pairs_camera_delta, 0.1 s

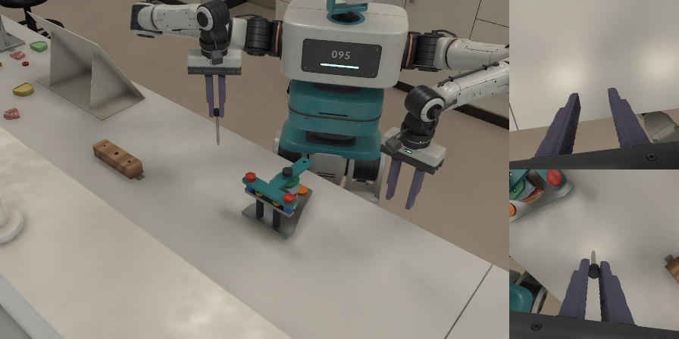R -99 -152 1326, -1 78 62, -100 -2 0, 15. L 343 68 1198, -1 78 62, -76 -41 51, 40. Base. Camera 966, 1 -78 -62

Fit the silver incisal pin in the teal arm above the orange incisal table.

R: position x=+52 y=+3 z=-11 rotation rx=+0.1 ry=-6.8 rz=-5.9 grip=-14 | L: position x=+0 y=+0 z=+0 rotation rx=+0.0 ry=+0.0 rz=-0.1 | base forward=+0 left=+0 turn_left=+0.0
